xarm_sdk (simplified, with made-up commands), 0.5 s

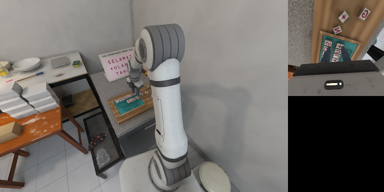R 551 22 96, 0 1 -100, -82 -58 0, 34. Base. Head -17 46. Camera 0 126 637, 66 -20 -72, -29 -96 0
arm.set_servo_cartesian([550.7, 21.5, 95.9, -179.8, 0.3, -54.7])
arm.set_gripper_position(261)
base.move(0.0, 0.0, 0.0)
head.move(-17.1, 46.0)

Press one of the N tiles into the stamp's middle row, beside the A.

arm.set_servo_cartesian([576.2, -30.8, 80.9, -179.9, -0.2, -37.6])
base.move(-0.1, 0.0, 0.0)
